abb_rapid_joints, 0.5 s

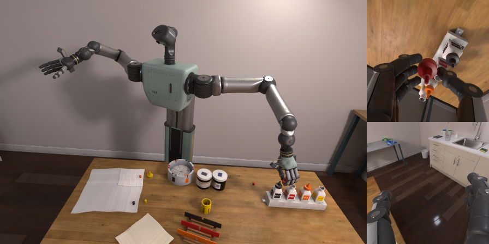R joints 87 126 -58 134 -47 -9 -155, 436 -557 609, 92 -22 -34, -22 -97 3, 126, tips 0 -75 145, 23 74 147, 0 74 147, -23 74 147. L joints 77 121 -99 93 -60 -6 107, 163 776 220, 7 25 -97, -71 -67 -22, 31, tips 0 24 145, 23 -18 146, 0 -24 147, -23 -19 146. Torso joints 831. Base. Camera 1171 663 1007, -78 -39 -49, -46 88 5
T_ROB_R: MoveAbsJ [87.1,125.5,-57.7,134.4,-46.5,-8.9,-154.8], vmax, fine, tool0;
T_ROB_R: g_MoveTo 126.1;
T_ROB_R: Set_thumb [0.0,-75.3,145.1];
T_ROB_R: Set_index [23.0,73.6,146.7];
T_ROB_R: Set_middle [0.0,73.6,146.7];
T_ROB_R: Set_ring [-23.0,73.6,146.7];
T_ROB_L: MoveAbsJ [77.2,120.8,-98.8,93.4,-59.7,-5.7,107.3], vmax, fine, tool0;
T_ROB_L: g_MoveTo 30.6;
T_ROB_L: Set_thumb [0.0,24.1,145.2];
T_ROB_L: Set_index [23.0,-18.3,145.8];
T_ROB_L: Set_middle [0.0,-24.1,147.0];
T_ROB_L: Set_ring [-23.0,-18.5,145.6];
Set_torso [831.2];
Set_base [0.0,0.0,0.0];

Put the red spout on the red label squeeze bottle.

T_ROB_R: MoveAbsJ [87.1,125.5,-57.8,134.4,-46.5,-8.9,-154.9], vmax, fine, tool0;
T_ROB_L: MoveAbsJ [78.5,112.1,-111.9,62.3,-59.3,17.2,105.2], vmax, fine, tool0;
T_ROB_L: g_MoveTo 15.8;
T_ROB_L: Set_thumb [0.0,19.6,144.2];
T_ROB_L: Set_index [23.0,-17.6,145.7];
T_ROB_L: Set_middle [0.0,-17.7,146.0];
T_ROB_L: Set_ring [-23.0,-18.6,145.6];
